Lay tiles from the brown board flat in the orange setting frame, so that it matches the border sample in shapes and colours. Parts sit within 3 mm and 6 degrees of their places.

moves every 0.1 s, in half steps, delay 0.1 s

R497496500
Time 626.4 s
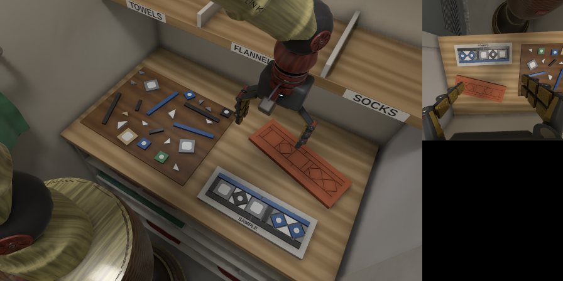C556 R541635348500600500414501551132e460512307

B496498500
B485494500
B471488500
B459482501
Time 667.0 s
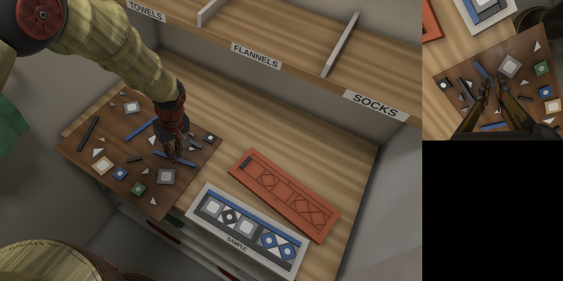C556 R487694366499600500415499447010e456539314

R619498472499528498500
R619498472500528497500
R619498472500528497500
R619498472499528498500
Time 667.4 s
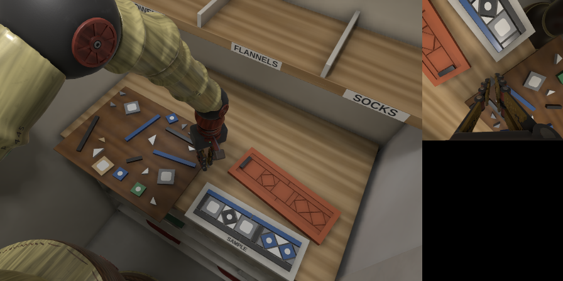C556 R512694361499600501406499466010e469543310

R618498473499528498500
R616500475500526497500
R611502474500526497500
R596504478500522497500
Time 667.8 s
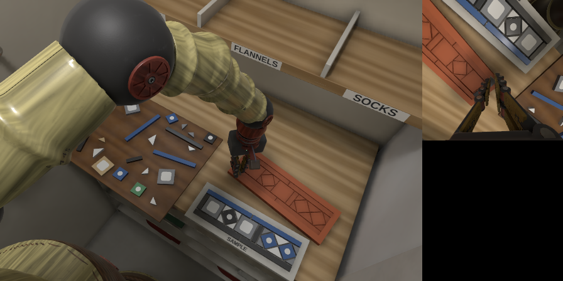C556 R537695355499600500401499485010e482549307

R576506482499518498500
R548506489499512498500
R522506495500506497500
R506504498
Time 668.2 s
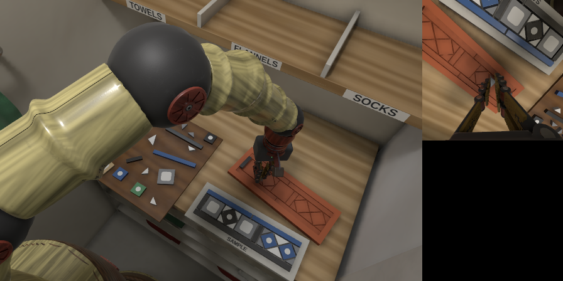C556 R549697352499600500400499494010e489554306

hold
hold
R497498500
hold
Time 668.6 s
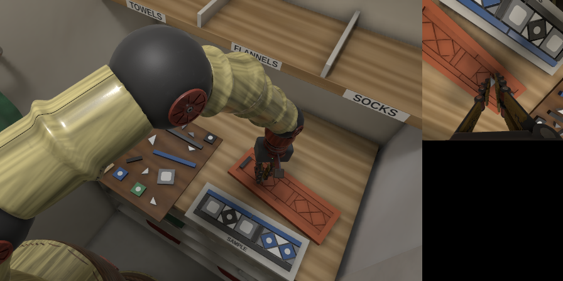C556 R549698352500600500400500494010e489555306

hold
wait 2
R494496499
R493494501
hold
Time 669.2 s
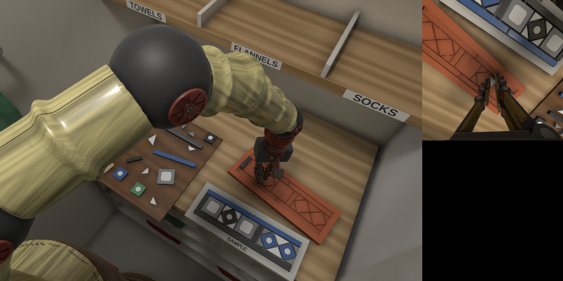C556 R549698352500600500400500494010e489554306

R497496500
hold
hold
R499504498
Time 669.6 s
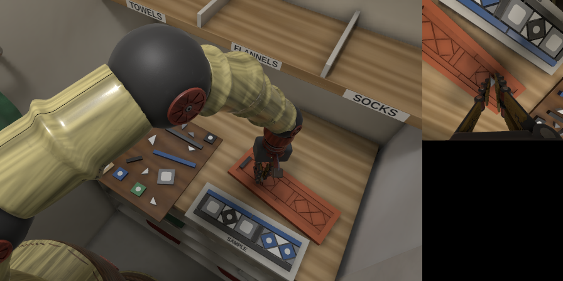C556 R549698353500600500400500494010e489555306

R497512497
R497516497
R499512498
hold
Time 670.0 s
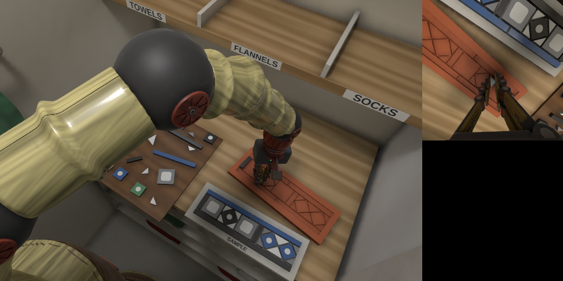C556 R549701352500600500400500494010e490557307

hold
hold
R497496500500502500506
hold
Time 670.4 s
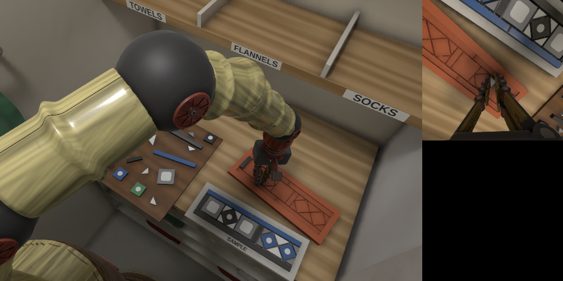C556 R549701352500600500400500495010e490557307

hold
hold
hold
hold
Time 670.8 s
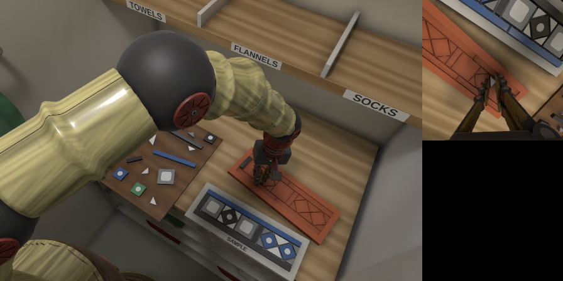C556 R549701352500600500400500495017e490557307

hold
hold
R497488500
R494476502
R482466512499504498500
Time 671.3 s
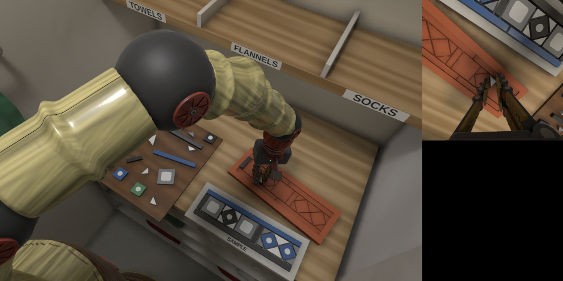C556 R549699353500600500400500495017e489556306

R462464526499510498504
R437472549500520500500
R415486567500526500500
R403494577500530500500
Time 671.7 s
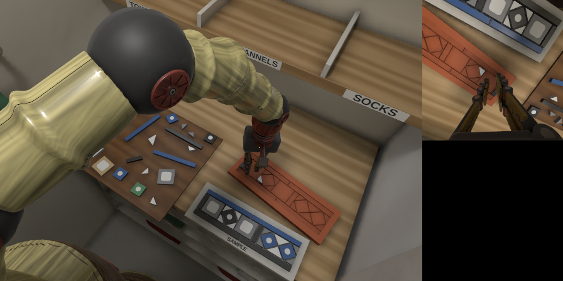C556 R537694362501600500400500508021e481551311

R398498581500532500500
R398496581501532502500
R400494579501532502500
R400494579501532502500
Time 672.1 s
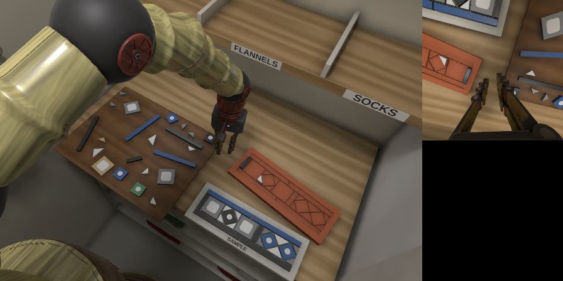C556 R515694380501600500405501531021e470550320

R401496581501532502500
R402500580501532502500
R407504576501530502500
R420506563501526502500
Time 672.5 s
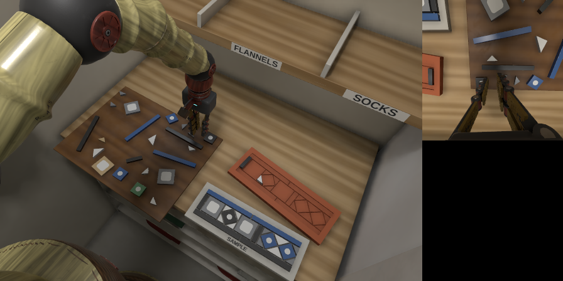C556 R494695397501600499415501552021e459553329

R437506549501520502500
R462508529501512502500
R481508515501506502500
R494506502
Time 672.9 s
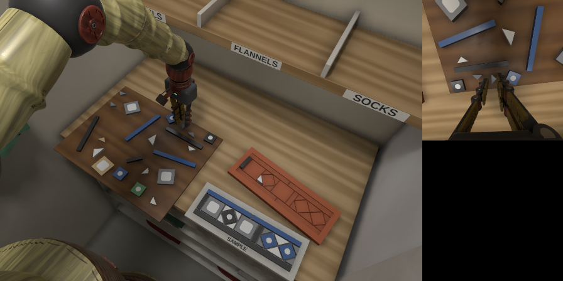C556 R485697405501600499421501561021e454556334

R499502498
hold
hold
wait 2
R505498496
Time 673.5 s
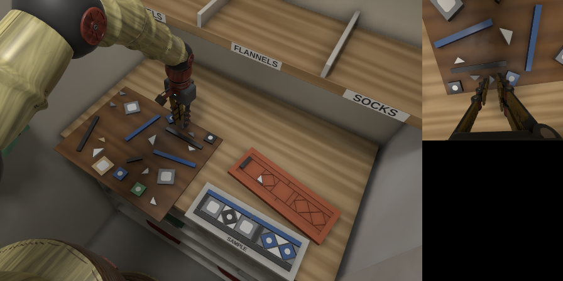C556 R484698405500600500421500561021e454556334

hold
hold
hold
R502506496500502500500
R503514495
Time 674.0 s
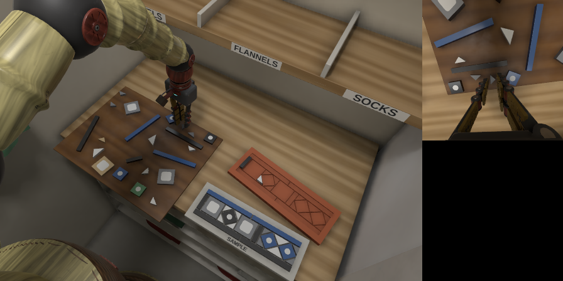C556 R485698405500600500421500561021e454557335

R503518495
R502512499
R500506497
hold
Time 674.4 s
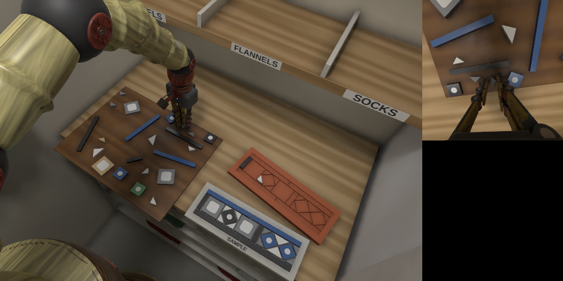C556 R485702405500600499421500562021e455559336

hold
R500496497501500502489
hold
hold
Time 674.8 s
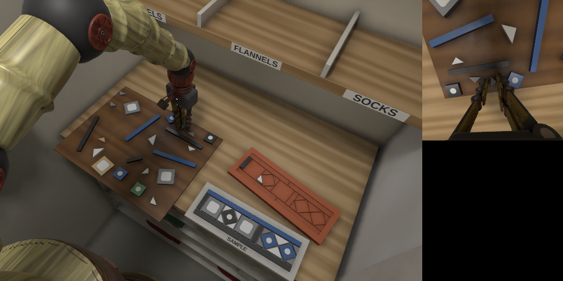C556 R485702405499600500421500562021e455559335

hold
hold
hold
R500496497502500499497
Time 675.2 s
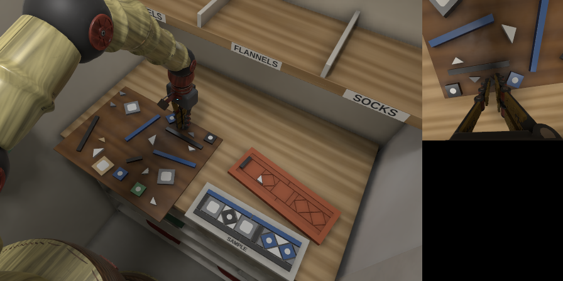C556 R485702405499600500421500562011e455559335

hold
R500496497500500500500
hold
hold
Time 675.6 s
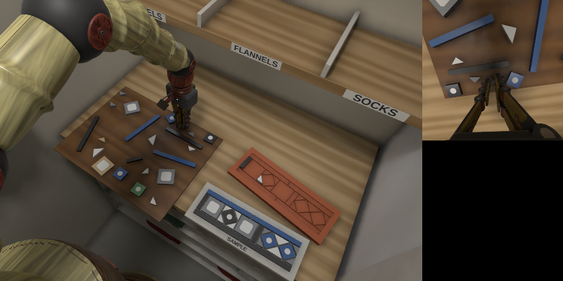C556 R485702405500600500421500562010e455559335

R500486497
R503474495500502500500
R516464485500510500500
R536462471500522500500
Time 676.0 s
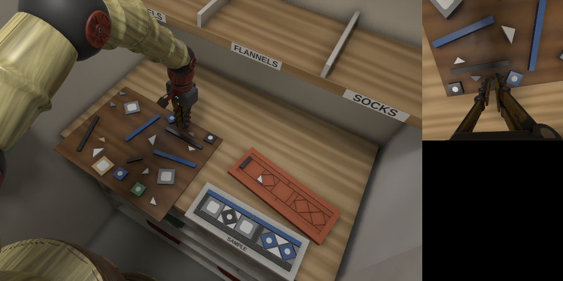C556 R487698404500600500423500564010e455556334

R563470451500540500500
R586486435500554500500
R599494425500560500500
R603498421500564500500
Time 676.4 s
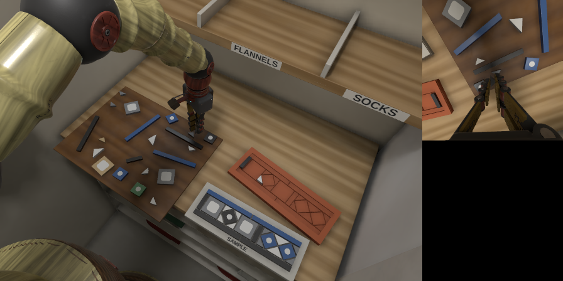C556 R503695392500600500450499587010e464552326

R603496421499566498500
R603496421497566500500
R603496421499564498500
R603498421499564498500
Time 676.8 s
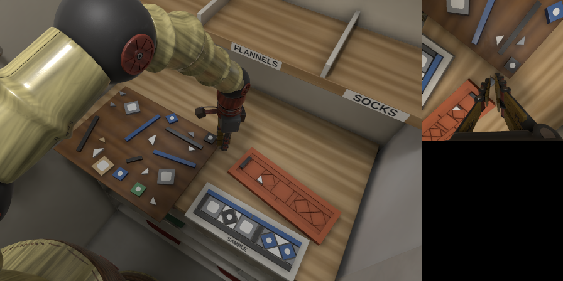C556 R526695375499600500497500600010e476552317

R603498421499566498500
R603496421499566498500
R602496422499564498500
R602496422499564498500
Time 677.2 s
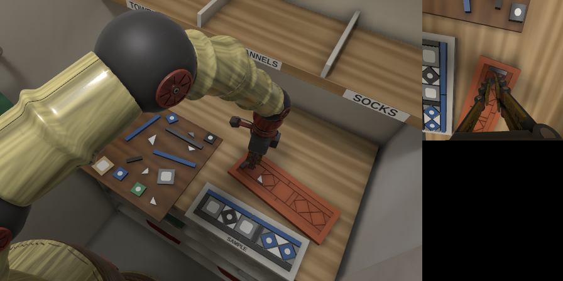C556 R548695358499600500544500590010e488554308

R602498422499566498500
R602498422499566498500
R603496424499564498500
R601496425499564498500
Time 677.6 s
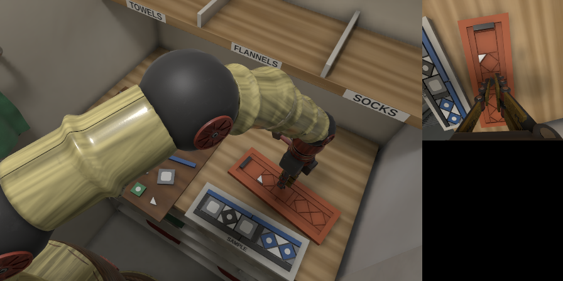C556 R570695341499600500581501559010e499560299

R599498425499564498500
R594500428499560498500
R580504437499552498500
R563506451499542498500
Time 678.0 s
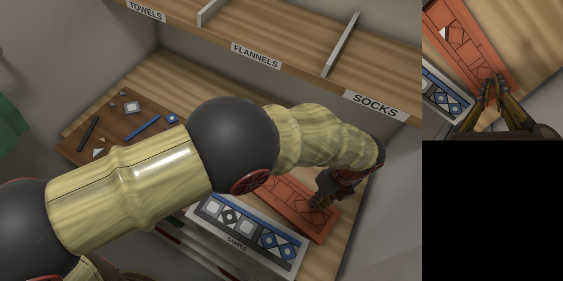C556 R590696326498600500598502519010e510569291

R540504470499526496500
R519504485499512496500
R503502495500504497500
R499500498
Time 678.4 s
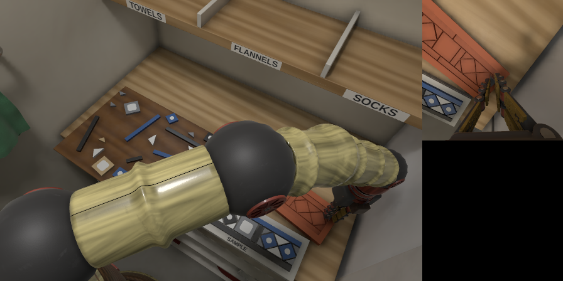C556 R597698322500600500600500506010e513572289

hold
hold
hold
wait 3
R493494501
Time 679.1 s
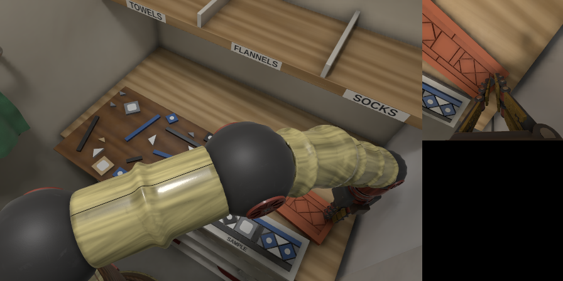C556 R597698322500600500600500506010e513572289

hold
hold
R497496500
hold
hold
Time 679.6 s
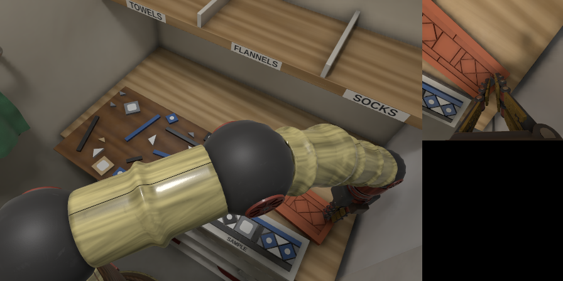C556 R596698322500600500600500506010e513572289

R499502498
R499510498500502500500
R499514498
R499510498
R497504497
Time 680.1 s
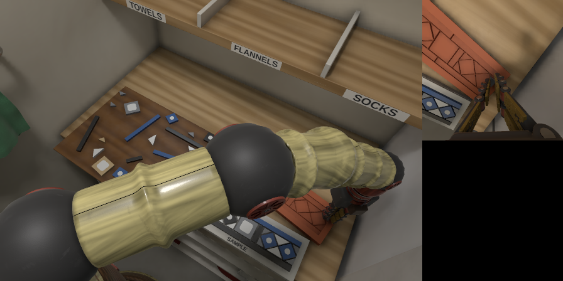C556 R596701322500600500600500505010e514574289

hold
hold
hold
R497498500500500500506
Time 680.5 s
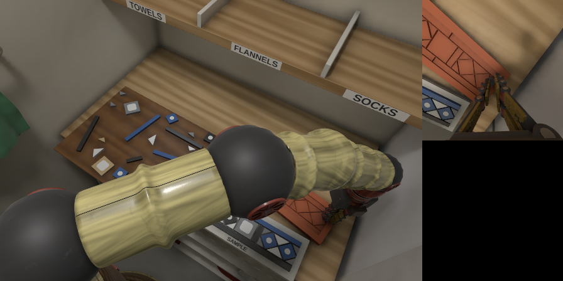C556 R596701322500600500600500505010e514574289

hold
hold
hold
hold
hold
